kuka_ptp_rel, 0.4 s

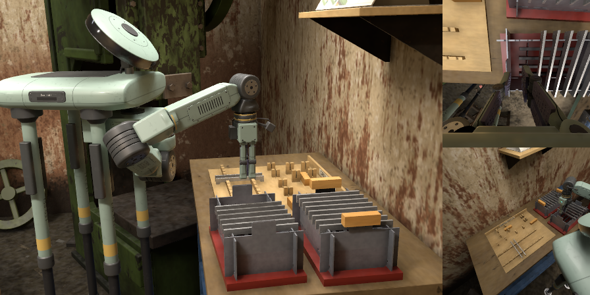R joints 87 112 -57 116 -54 106 21, 548 -119 209, 1 0 -100, 36 -93 0, 21. Torso joints 611. Base. Camera 775 -1408 630, -22 94 -26, 98 22 -3

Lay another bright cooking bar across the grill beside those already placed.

PTP_REL {A1 -8.24, A2 1.48, A3 0.93, A4 8.76, A5 3.45, A6 -5.45, A7 16.64}
